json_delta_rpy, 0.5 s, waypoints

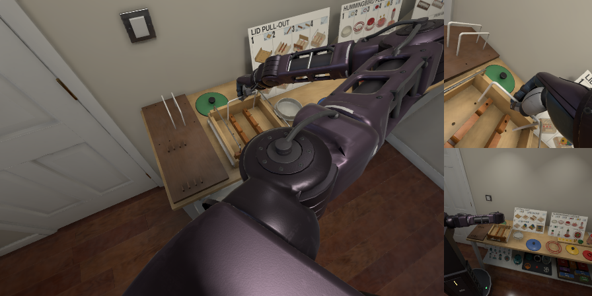R 311 -521 143, 6 0 -100, 91 -41 5, 0, tips 13 34 104, 17 43 105, 3 41 105, -10 38 102, -23 43 91. Base. Head -56 59. Camera 87 -60 622, 29 -42 -86, -83 -56 0

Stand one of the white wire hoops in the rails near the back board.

{"arm": {"position": {"x": 2.2, "y": -1.7, "z": -13.1}, "rotation": {"roll": 0.9, "pitch": -0.4, "yaw": -1.0}, "thumb": {"thumb_x": 0.9, "thumb_y": 5.0, "thumb_z": -1.5}, "index": {"index_x": 0.0, "index_y": -2.5, "index_z": -1.0}, "middle": {"middle_x": 0.1, "middle_y": -0.5, "middle_z": -0.2}, "ring": {"ring_x": 0.1, "ring_y": -0.4, "ring_z": -0.2}, "little": {"little_x": 0.2, "little_y": 0.4, "little_z": 0.7}}, "base": {"forward": 0.0, "left": -0.2, "turn_left": 0.0}}
